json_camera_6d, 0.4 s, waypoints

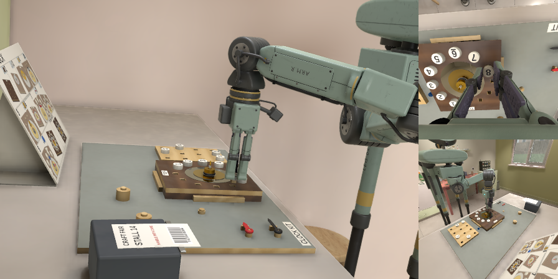R 55 63 1084, -12 96 24, 16 25 -95, 21. Base. Camera 383, 11 -97 -24
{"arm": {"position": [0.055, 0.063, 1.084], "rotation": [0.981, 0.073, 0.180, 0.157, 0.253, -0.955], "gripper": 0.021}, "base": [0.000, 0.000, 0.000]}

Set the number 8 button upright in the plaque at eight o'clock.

{"arm": {"position": [0.054, 0.067, 1.085], "rotation": [0.982, 0.077, 0.170, 0.146, 0.251, -0.957], "gripper": 0.000}, "base": [0.000, 0.000, 0.000]}
